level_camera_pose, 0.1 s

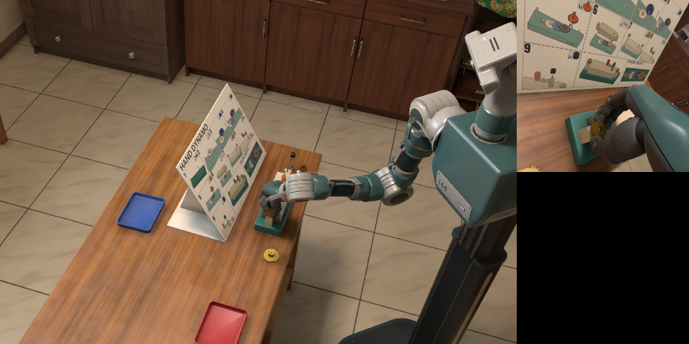R 117 1392 1248, -1 100 0, -48 -1 88, 18, tips 16 31 124, 24 64 125, 6 62 124, -10 43 56, -22 42 51. Base. Camera 1481, 4 70 71, 100 -6 0
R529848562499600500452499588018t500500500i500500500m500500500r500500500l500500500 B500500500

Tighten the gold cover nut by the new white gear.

R529848562499600500441499581017t500499500m500501500r500499500l501500500
